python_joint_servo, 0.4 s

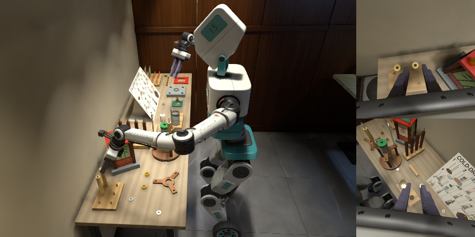R joints 125 86 -85 126 -64 89 3, 360 -279 367, 36 35 -87, 71 -71 0, 28. L joints 93 51 -100 76 -101 56 30, 668 368 158, 50 0 -87, 1 -100 0, 38. Torso joints 335. Base. Camera 214 1249 1060, 7 -83 -56, -100 -6 -3
right.servo_j([2.185, 1.500, -1.488, 2.206, -1.109, 1.561, 0.048])
right.gripper.move(0.028)
left.servo_j([1.621, 0.895, -1.743, 1.321, -1.757, 0.980, 0.517])
left.gripper.move(0.038)
torso.move(0.335)
base.move(0.000, 0.000, 0.000)

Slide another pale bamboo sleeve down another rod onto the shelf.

left.servo_j([1.557, 0.832, -1.741, 1.211, -1.752, 0.916, 0.480])
